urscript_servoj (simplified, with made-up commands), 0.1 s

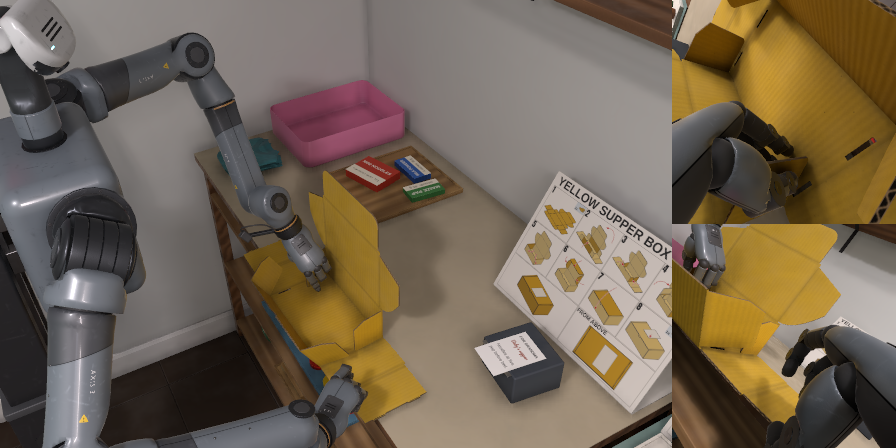R joints -31 36 0 108 117 -31 -90, 400 -281 32, 48 34 -81, 69 42 59, 29, tips 18 15 108, 27 78 109, 6 44 75, -13 40 67. L joints 90 37 -140 98 -1 -16 72, 501 85 35, 31 33 -89, -18 94 29, 8, tips 19 -44 120, 27 -82 129, 6 -56 126, -13 -50 120. Torso joints 767. Base. Camera 38 -1065 1123, 34 72 -61, 88 -46 -6
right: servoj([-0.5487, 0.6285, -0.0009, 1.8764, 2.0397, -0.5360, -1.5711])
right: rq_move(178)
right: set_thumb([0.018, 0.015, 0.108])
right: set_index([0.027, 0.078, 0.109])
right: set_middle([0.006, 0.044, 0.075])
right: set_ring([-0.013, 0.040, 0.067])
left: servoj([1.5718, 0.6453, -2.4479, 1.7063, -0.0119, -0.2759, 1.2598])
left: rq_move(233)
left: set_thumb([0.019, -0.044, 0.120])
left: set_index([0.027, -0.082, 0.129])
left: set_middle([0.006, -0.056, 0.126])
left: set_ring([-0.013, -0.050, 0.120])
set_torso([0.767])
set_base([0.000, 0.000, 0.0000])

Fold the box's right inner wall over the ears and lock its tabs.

right: servoj([-0.4870, 0.5253, 0.0489, 1.7295, 2.0680, -0.6293, -1.7075])
right: set_thumb([0.017, 0.015, 0.108])
right: set_middle([0.006, 0.044, 0.076])
right: set_ring([-0.013, 0.041, 0.067])
left: servoj([1.5633, 0.5995, -2.4777, 1.6636, 0.0293, -0.2773, 1.2643])
left: rq_move(255)
left: set_thumb([0.021, -0.062, 0.111])
left: set_index([0.027, -0.093, 0.127])
left: set_middle([0.006, -0.045, 0.122])
left: set_ring([-0.013, -0.047, 0.119])
set_torso([0.766])
set_base([0.000, 0.000, 0.0001])
